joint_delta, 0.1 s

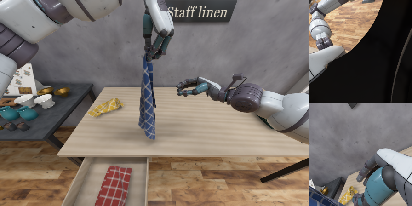R joints 80 74 -63 129 64 -18 96, 634 -132 1176, 8 94 -32, 100 -8 -1, 32, tips 21 32 154, 30 84 155, 6 84 155. L joints 127 26 -72 92 120 -105 -56, 614 15 1346, 22 26 -94, 63 70 35, 0, tips 20 -49 153, 30 -61 155, 10 -60 154. Torso joints 485. Base. Head 0 40. Camera 197 0 1459, 76 0 -64, 0 -100 0

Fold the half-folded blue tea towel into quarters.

R500500500500500500500501t500500500m500500500 L501500500500500500500501t506461481i497527487m497512493 B500500500 E500500
